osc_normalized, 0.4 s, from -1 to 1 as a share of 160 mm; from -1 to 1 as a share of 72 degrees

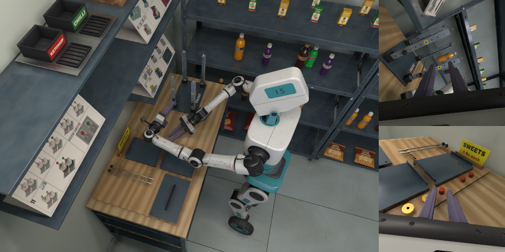R 600 139 44, 49 73 -47, 83 -56 0, 26. L 637 40 258, 0 -100 -5, -25 -5 97, 34. Base. Camera 10 977 1727, 26 -48 -83, -88 -47 -1

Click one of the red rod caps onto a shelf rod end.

[0.093, 0.142, -0.087, 0.000, 0.000, 0.000, 0.59, 0.000, 0.000, 0.000, 0.000, 0.000, 0.000, 0.47, 0.000, 0.000, 0.000]
